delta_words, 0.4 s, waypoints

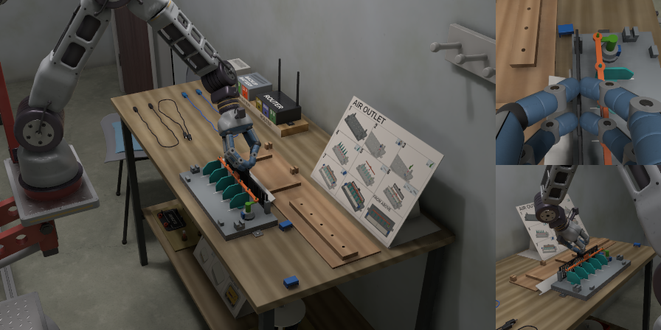R -14 873 1428, 30 74 -60, -90 1 -43, 0, tips 18 -5 146, 18 8 146, -18 8 146, -18 -8 146. Base. Camera 980, -1 52 85, 100 1 0

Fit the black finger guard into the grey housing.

R down 6 open 1t500503499i500497499m500495498r500505498 B500500500
